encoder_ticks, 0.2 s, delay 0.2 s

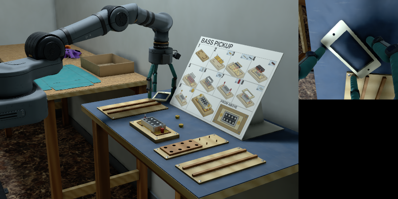R joints -31 19 67 41 -26 89 116, 683 178 16, -5 0 -100, 75 -66 -4, 102. Torso joints 732. Base. Camera -88 -1172 493, 45 84 -31, 88 -47 -1
1701,2269,2811,2511,1756,3063,3367,102,732,0,0,2048

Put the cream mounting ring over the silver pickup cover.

1699,2271,2810,2513,1757,3060,3368,85,732,0,0,2048
